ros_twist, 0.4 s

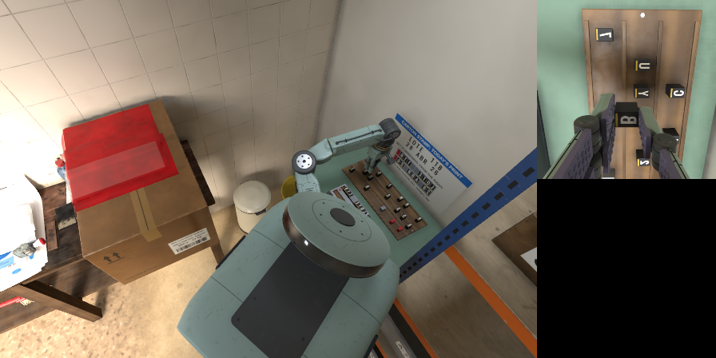R 758 73 118, 3 0 -100, 90 -43 3, 21. Base. Camera -184 -56 1209, 45 35 -82, 62 -79 0

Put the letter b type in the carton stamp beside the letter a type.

twist: {linear: {x: -0.235, y: -0.002, z: 0.081}, angular: {x: -0.02, y: -0.03, z: 0.02}}
gripper: {position: 0.017}
cmd_vel: {linear: {x: 0.000, y: 0.000}, angular: {z: 0.000}}
